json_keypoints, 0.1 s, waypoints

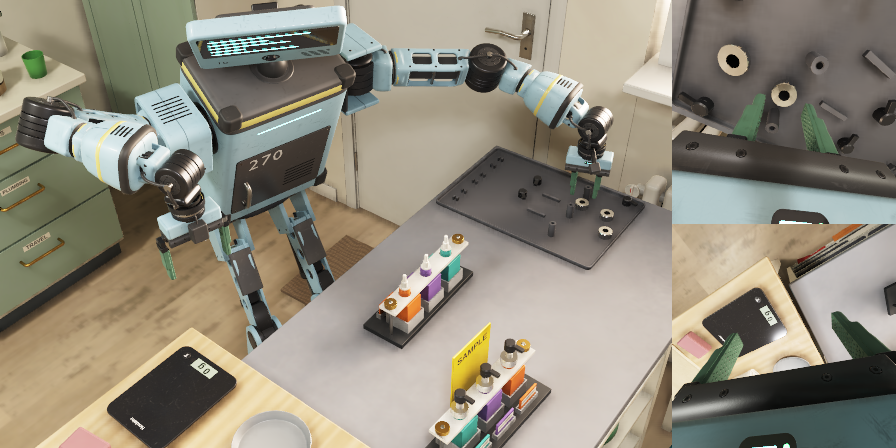R 403 -362 324, 0 0 -100, 0 100 0, 110. L 476 681 54, 0 0 -100, -81 -58 0, 46. Base. Camera 1574 -738 1362, -67 40 -63, 55 83 -6
{"right": {"points": [402.2, -361.9, 444.1, 402.5, -426.9, 324.2, 402.6, -296.9, 324.1]}, "left": {"points": [476.0, 681.0, 174.4, 448.9, 661.9, 54.5, 502.4, 699.9, 54.3]}, "base": [0.0, 0.0, 0.000]}

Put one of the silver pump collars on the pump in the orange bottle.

{"right": {"points": [402.5, -362.0, 444.1, 402.5, -427.0, 324.1, 402.6, -297.0, 324.1]}, "left": {"points": [476.3, 680.4, 172.5, 449.2, 661.9, 52.4, 503.0, 699.6, 52.5]}, "base": [-0.2, 0.2, 0.001]}
